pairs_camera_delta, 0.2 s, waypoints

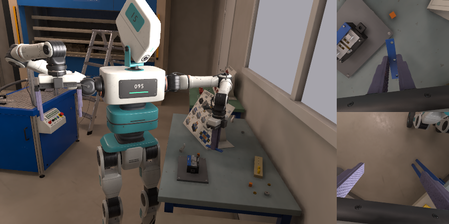R -429 13 946, -6 94 33, 90 -10 42, 128. L 243 181 1240, -5 94 34, 65 -23 73, 17. Base. Camera 678, 6 -94 -33

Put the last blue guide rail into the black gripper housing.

L: position x=-38 y=+6 z=-26 rotation rx=-1.6 ry=+20.6 rz=+7.7 grip=-17 | base forward=+0 left=+0 turn_left=+0.0
